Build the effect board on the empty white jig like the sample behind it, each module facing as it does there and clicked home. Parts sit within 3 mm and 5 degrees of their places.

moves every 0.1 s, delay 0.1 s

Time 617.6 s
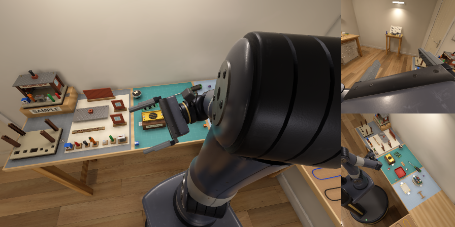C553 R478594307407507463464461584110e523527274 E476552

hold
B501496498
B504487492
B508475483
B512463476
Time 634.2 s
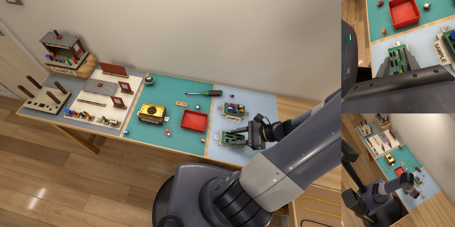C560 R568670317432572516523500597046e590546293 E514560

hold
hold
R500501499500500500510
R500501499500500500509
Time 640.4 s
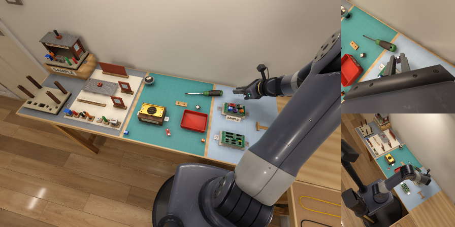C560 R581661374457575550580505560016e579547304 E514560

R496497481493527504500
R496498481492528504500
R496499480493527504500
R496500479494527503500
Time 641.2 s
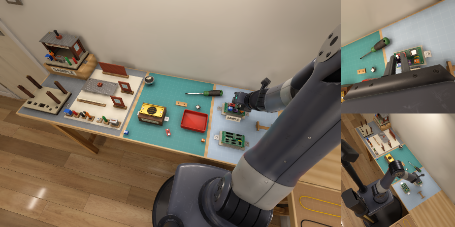C560 R578659357495584555596520478016e563534291 E514560

R495501475496528501500
R496500478496524501500
R496501481497521500500
R496501482498520500500
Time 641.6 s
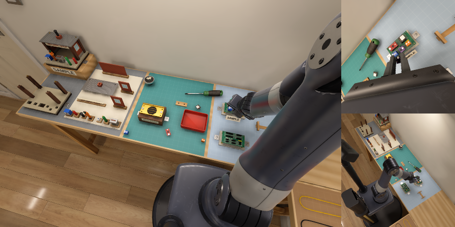C560 R576659347515587547578518440016e556531286 E514560

R495501478498522499500
R494501474498526498500
R494502472497528497500
R494502471497529497500
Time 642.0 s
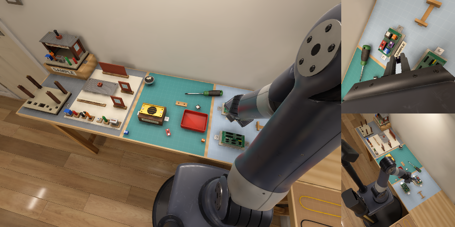C560 R574659338531588536554515417016e550530284 E514560

R493502470497528495500
R493502469497528493500
R494503470496527491500
R494504471496526490500
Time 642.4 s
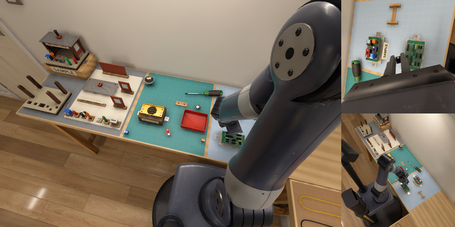C560 R571660325550585515515508401016e543530287 E514560

R495505475496522490500
R496506479496518490500
R498509486495512493500
R500510492495506496500
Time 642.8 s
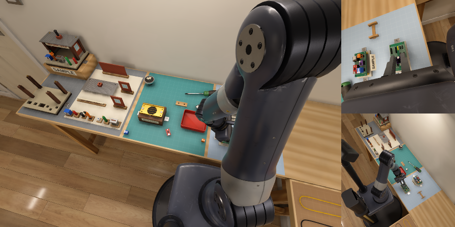C560 R569662314564576491482503402016e536535297 E514560

R501506497
R500502499
R500500499500500500500
hold
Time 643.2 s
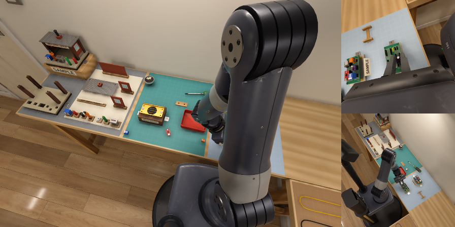C560 R569665312566573484477500403016e534539302 E514560

R501500500
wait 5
R501500500
R501500501
hold
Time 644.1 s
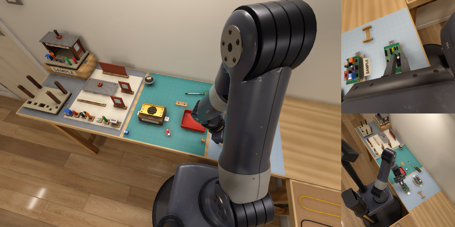C560 R569665312566573484477500403016e534539303 E514560

hold
hold
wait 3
R508500498501500503500
R514501498502499506500
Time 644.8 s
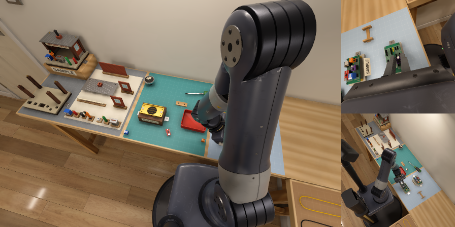C560 R569665313566573484477500403016e534539303 E514560

R513502498503499507500
R507502498502500507500
R503502499501500506500
R502504500501500504500
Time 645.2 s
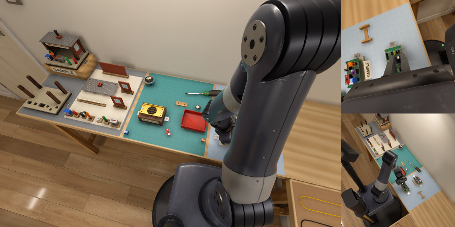C560 R573666312558580486477500403016e541536299 E514560

R501505500
R501504499
R502503499
R503502499
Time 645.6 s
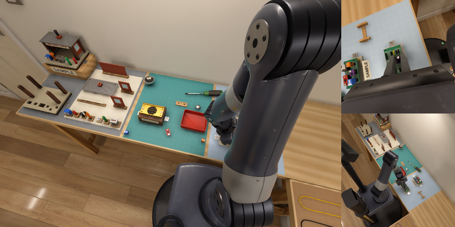C560 R574667312556582487477500403016e542537300 E514560

R504502498
R505502498500500499500
R504503498499500495500
R503505499498500491500
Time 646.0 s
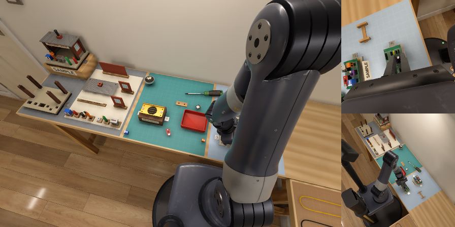C560 R574667312556582487477501403016e543537300 E514560

R501507499497500490500
R500510499498500492500
R500512499499500496500
R501514499499500499500
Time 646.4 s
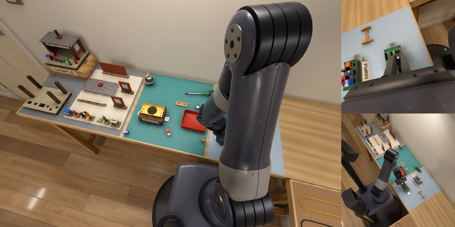C560 R574668312567572485478501403016e537542307 E514560

R500515499499500501500
R500514499500501501500
R500511499500501502500
R500509499
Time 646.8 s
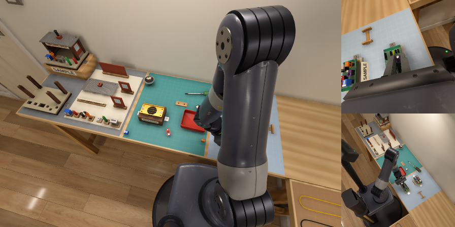C560 R573670312570570484477501403016e534545311 E514560

R500503499
R500497499
R500495499
hold
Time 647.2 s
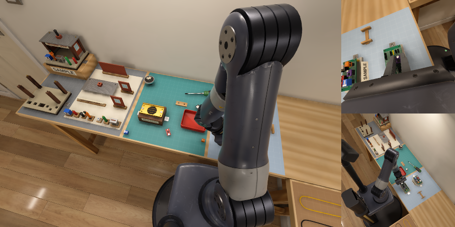C560 R573669312568572484477500403016e535543309 E514560

hold
hold
R500500499500500500510
R500500499500500500505
hold
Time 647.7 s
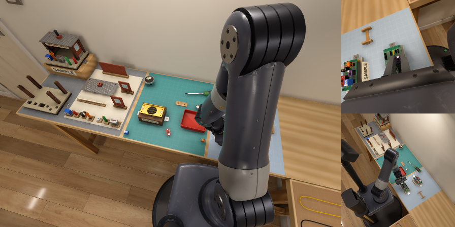C560 R573668312568572484477500403020e536543308 E514560

hold
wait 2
R500491501503500501500
R498484504505498502500
R490483514505492503500
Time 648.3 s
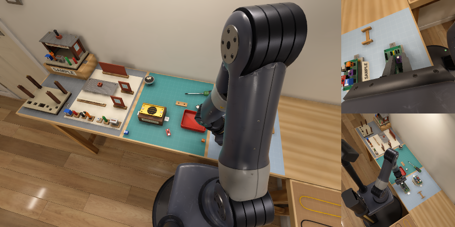C560 R573667312568572485477502403021e536541306 E514560

R480486528504486505528
R470491540501480506500
R465496546499477505500
R463499550498477505500
